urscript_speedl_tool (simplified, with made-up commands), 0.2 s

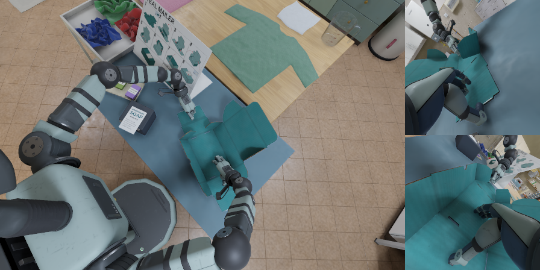R 128 946 159, -8 100 -2, -37 -1 93, 81, tips 13 -18 99, 17 92 101, 1 98 98, -11 99 97. L -16 950 439, 10 99 -13, -56 16 81, 31, tips 11 -9 91, 13 -68 91, 5 -36 62, -9 -33 56. Base. Camera 1814, 5 94 33, 100 -6 0

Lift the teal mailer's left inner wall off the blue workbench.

right: speedl(in_tool([0.000, 0.000, 0.000, 0.00, 0.00, 0.00]), a=5)
right: rq_move(0)
right: set_thumb([0.000, 0.000, 0.000])
right: set_index([0.000, 0.000, 0.000])
right: set_middle([0.000, 0.000, 0.000])
right: set_ring([0.000, 0.000, 0.000])
left: speedl(in_tool([0.004, -0.035, -0.069, 0.05, 0.00, -0.02]), a=5)
left: rq_move(166)
left: set_thumb([0.000, 0.000, 0.000])
left: set_index([0.000, 0.000, 0.000])
left: set_middle([0.000, 0.000, 0.000])
left: set_ring([0.000, 0.000, 0.000])
set_base([0.000, 0.000, 0.00])
